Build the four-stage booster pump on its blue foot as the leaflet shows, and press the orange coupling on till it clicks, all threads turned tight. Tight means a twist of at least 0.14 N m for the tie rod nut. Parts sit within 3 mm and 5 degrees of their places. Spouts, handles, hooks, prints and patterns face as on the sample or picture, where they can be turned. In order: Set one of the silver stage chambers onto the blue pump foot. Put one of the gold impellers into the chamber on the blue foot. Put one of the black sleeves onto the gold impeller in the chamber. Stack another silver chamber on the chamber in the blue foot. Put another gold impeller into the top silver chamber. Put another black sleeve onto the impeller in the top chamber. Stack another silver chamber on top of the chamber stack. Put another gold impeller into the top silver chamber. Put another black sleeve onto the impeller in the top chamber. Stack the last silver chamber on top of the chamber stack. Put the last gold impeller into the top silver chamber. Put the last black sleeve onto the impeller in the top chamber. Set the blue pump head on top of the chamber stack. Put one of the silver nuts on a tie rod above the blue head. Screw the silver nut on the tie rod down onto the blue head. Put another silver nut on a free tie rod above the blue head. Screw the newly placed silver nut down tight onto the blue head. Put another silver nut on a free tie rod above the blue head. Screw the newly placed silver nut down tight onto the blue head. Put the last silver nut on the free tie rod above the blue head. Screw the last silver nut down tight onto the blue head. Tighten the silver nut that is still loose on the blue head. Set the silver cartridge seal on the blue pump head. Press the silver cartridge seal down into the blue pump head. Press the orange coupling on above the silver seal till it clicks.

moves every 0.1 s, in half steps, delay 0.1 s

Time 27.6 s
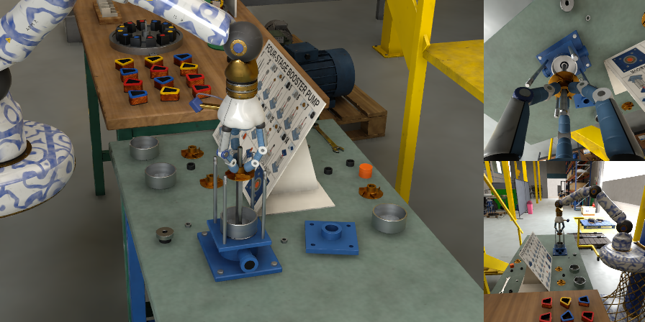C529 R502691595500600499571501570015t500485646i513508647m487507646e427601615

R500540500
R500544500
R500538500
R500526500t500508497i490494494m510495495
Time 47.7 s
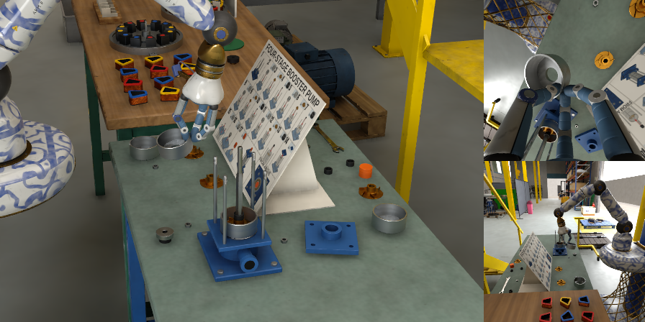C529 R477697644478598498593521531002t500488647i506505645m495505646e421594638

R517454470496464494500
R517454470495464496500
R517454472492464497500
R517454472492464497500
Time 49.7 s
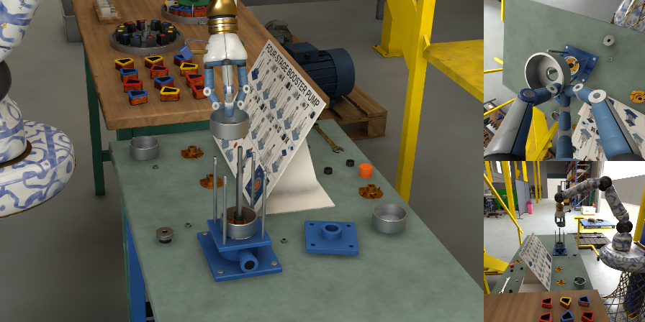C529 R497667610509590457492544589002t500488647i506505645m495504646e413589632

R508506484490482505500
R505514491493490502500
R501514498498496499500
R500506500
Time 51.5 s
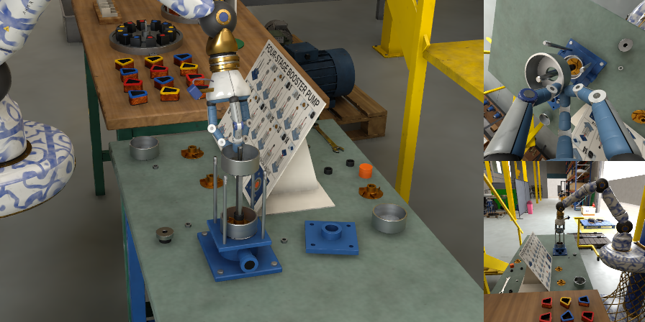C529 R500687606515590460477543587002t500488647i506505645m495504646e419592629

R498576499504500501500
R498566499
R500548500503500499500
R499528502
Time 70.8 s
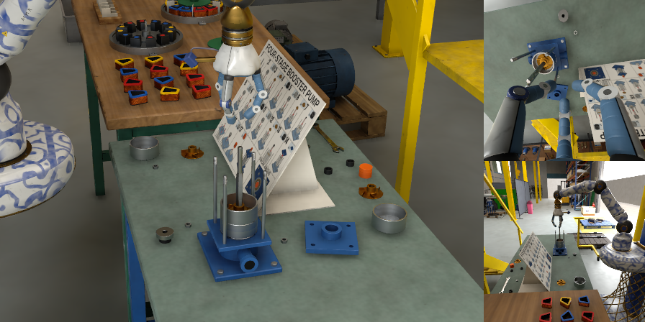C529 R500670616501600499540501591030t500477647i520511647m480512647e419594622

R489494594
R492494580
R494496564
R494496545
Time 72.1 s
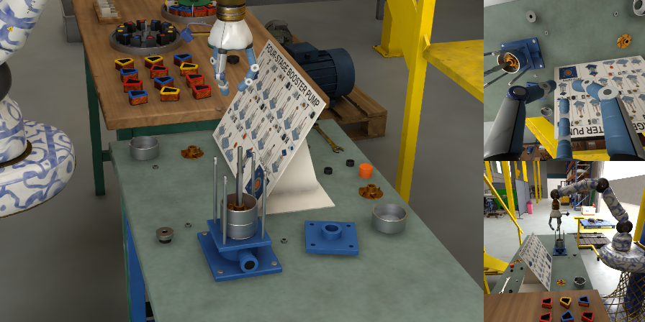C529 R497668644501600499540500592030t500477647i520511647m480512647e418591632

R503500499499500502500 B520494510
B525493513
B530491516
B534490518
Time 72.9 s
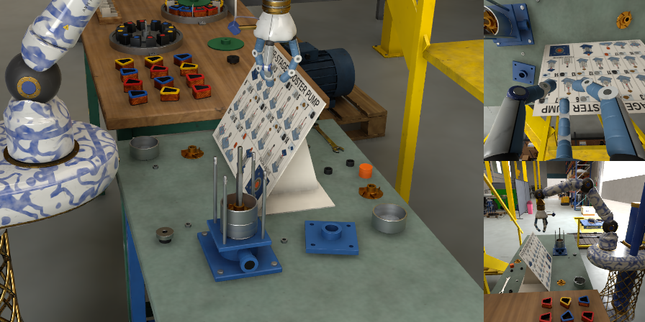C529 R523668658500600499531501595030t500477647i520511647m480512647e443592638

B542488522
B542488522
B540488521
B538489520
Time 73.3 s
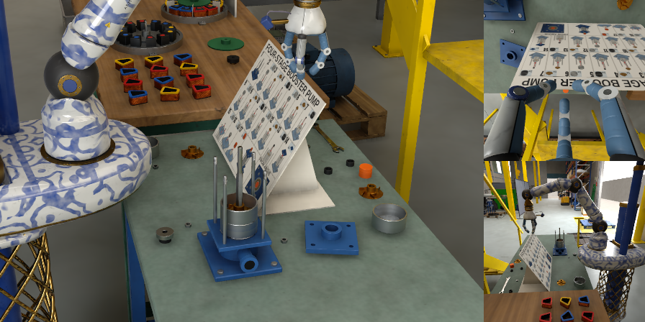C529 R540668670500600499525501597030t500477647i520511647m480512647e462592644

B534490518
B530491516
B526492513
B521494510
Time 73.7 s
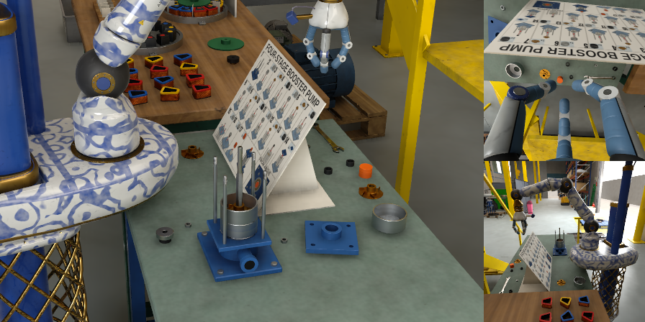C529 R553668679500600499519501598030t500477647i520511647m480512647e477592650

B515496508
B510497505
hold
hold
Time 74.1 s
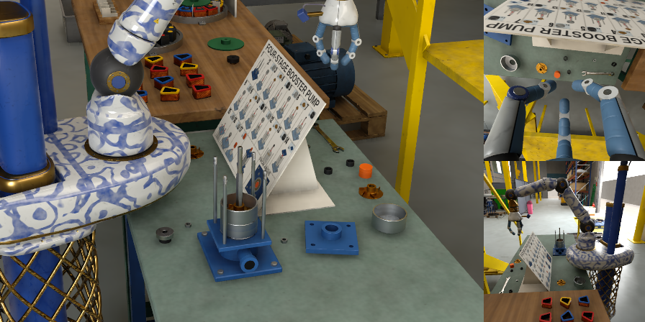C529 R558668683500600499517501598030t500477647i520511647m480512647e484592653

hold
hold
hold
hold
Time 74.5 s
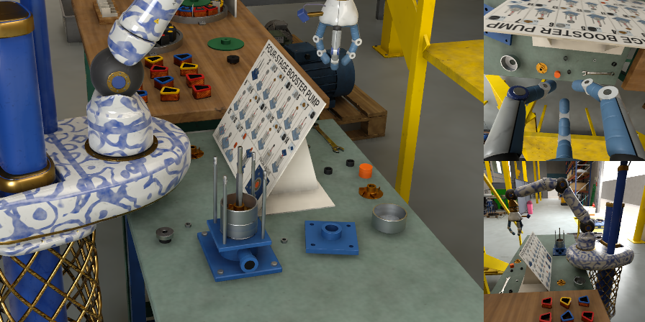C529 R558668683500600499518501598030t500477647i520511647m480512647e484592653

hold
R504506501500504500500
R510516502500510500500
R516528504500520500500
R521538506500526500500
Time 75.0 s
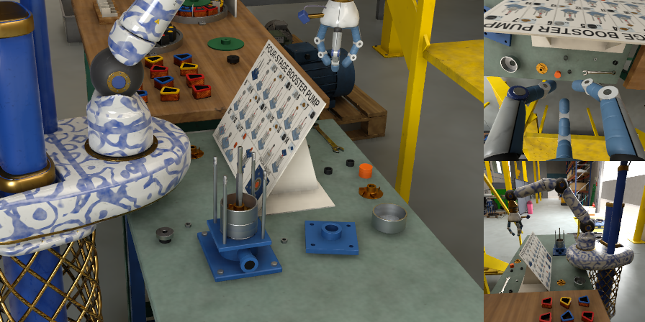C529 R559670683500600499521501598030t500477647i520511647m480512647e485592654

R525546507500532500500
R528552506501536498500
R529552508501536498500
R529552508500534500500
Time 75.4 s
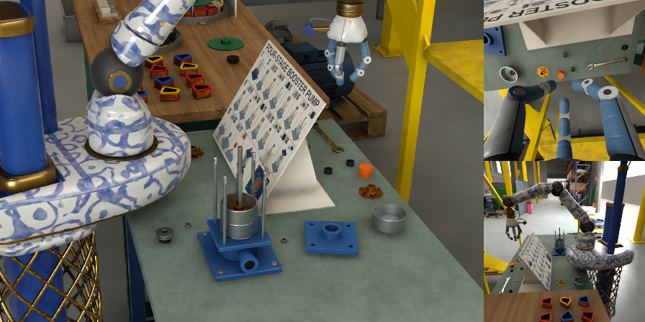C529 R564680685500600499544501590030t500477647i520511647m480512647e491598656

R527556508500534500500
R523562506501536498500
R516572504501534498500
R504582499501532498500
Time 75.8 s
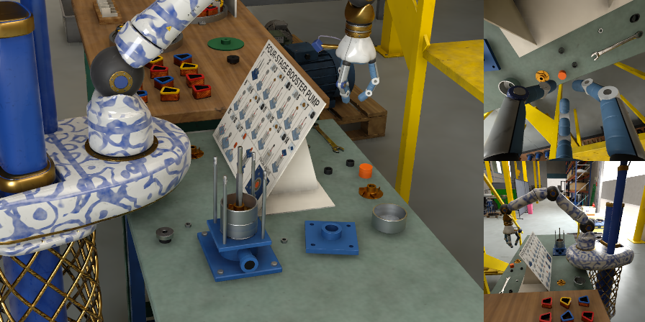C529 R570693687500600499566501575030t500477647i520511647m480512647e498605660

R491586497501526498500
R477586494501518498500
R467582492500510500500
R463576491500506500500
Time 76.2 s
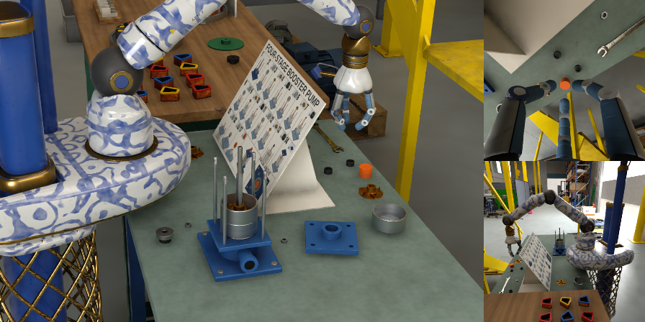C529 R569712686500600500580500560030t500477647i520511647m480512647e501610663

R465566492
R467554492
R475540493
R485526495
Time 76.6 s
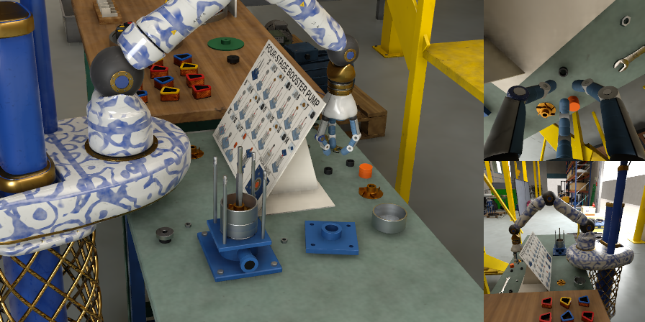C529 R561727684500600500581500558030t500477647i520511647m480512647e502612663

R492512497
hold
hold
hold
hold
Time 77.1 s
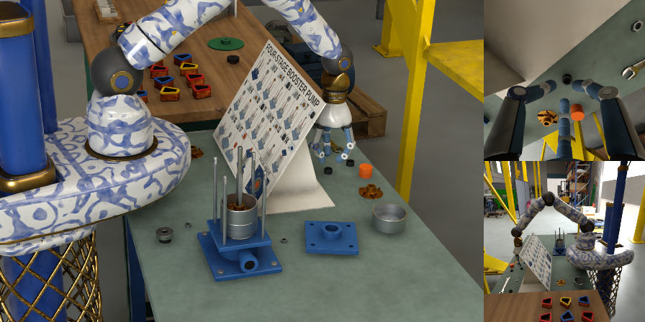C529 R559730684500600500581500558030t500477647i520511647m480512647e503612664

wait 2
R501510503
R500522506
R502532507
R500536506
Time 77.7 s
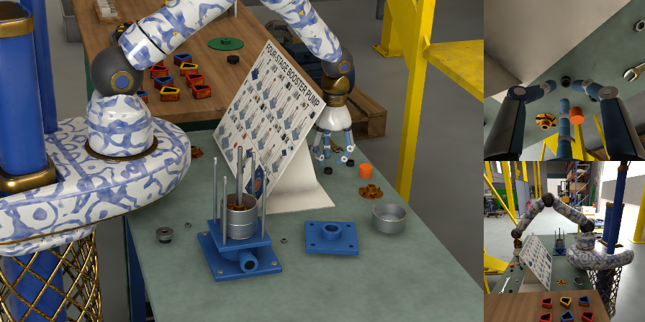C529 R559734684500600500581500558030t500477647i520511647m480512647e504614664

R499530504
R499522502
R500510500
hold
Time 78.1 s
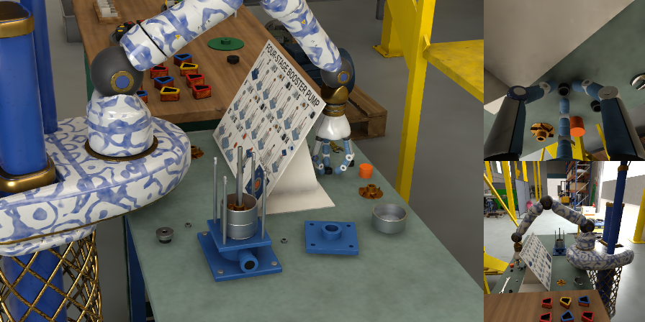C529 R559740685500600500581500558030t500477647i520511647m480512647e506618666

hold
Rt500504500i498499500m503498500
Rt500506500i496498500m505497500
Rt500506500
Rt500506500i496497500m505497500
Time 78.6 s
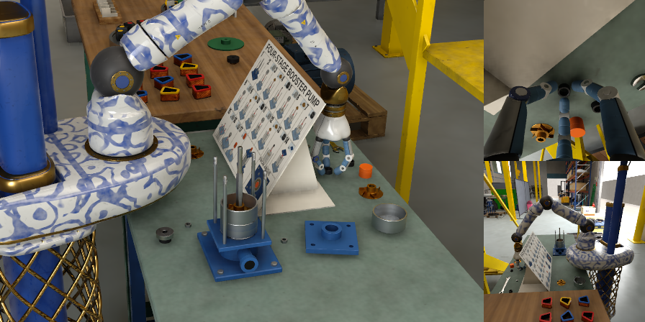C529 R559740685500600500581500558025t500480647i518511647m482511647e506618666

Rt500506500i496497500m505497500
Rt500506500i495497500m505497500
Rt500503498i496498498m504498498
Rt500506496i492496495m508495495
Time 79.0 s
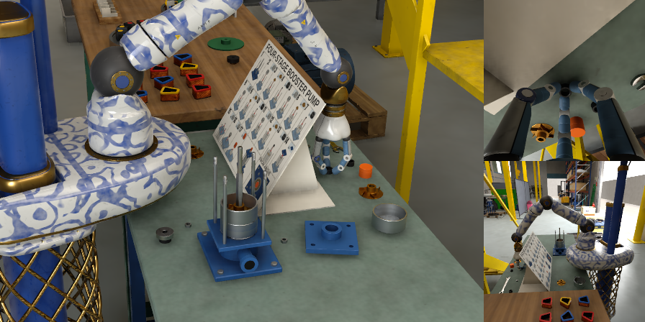C529 R559740685500600500581500558017t500485648i516509648m486509648e506618666

Rt500509494i488493492m512492492
Rm511493493
R500498500i489494495
R502486501
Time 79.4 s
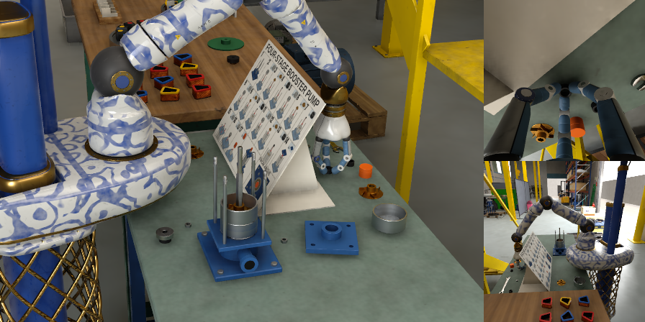C529 R559740685500600500581500558015t500486646i515508646m486508646e506618666

R504468501t500508496
R514446503
R526428505
R537416509
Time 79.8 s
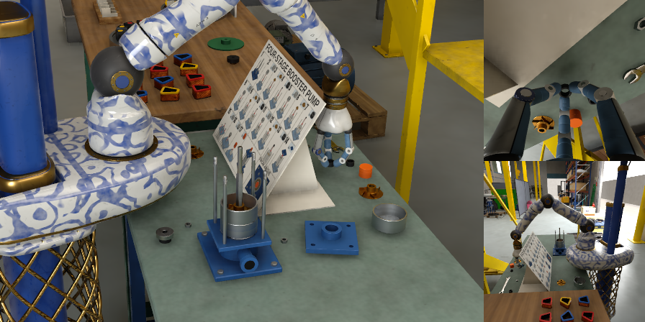C529 R560733685500600500581500558015t500486646i515508646m487508646e504615665

R543410511
R542408507502502501500
R537404498502504501500
R522404480500508500500
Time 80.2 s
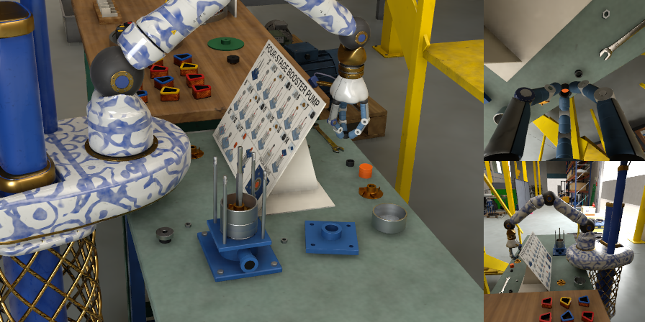C529 R569713687500600500582500558015t500486646i515508646m487508646e502611663

R506406466498510499500
R490414452500514500500
R475422440499518502500
R466428435499518502500
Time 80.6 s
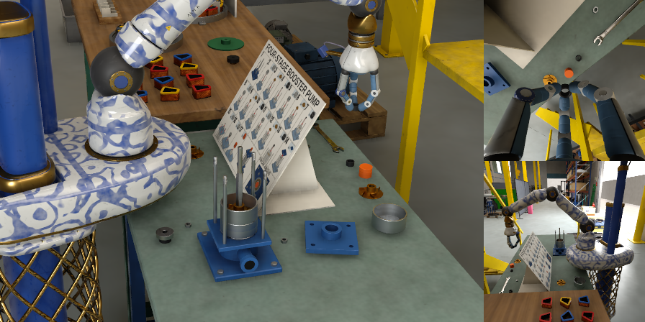C529 R571693681501600500586499551015t500486646i515508646m487508646e497603659

R464432436499518502500
R461434433499518502500
R457436429497520501500
R454442428498520499500
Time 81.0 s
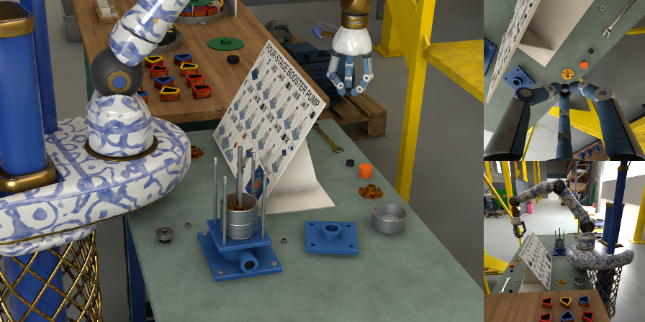C529 R563678666500600500592500539015t500486646i515508646m487508646e486593652

R452448427499520502500
R448454426499520502500
R444460425499520502500
R439466423499520502500
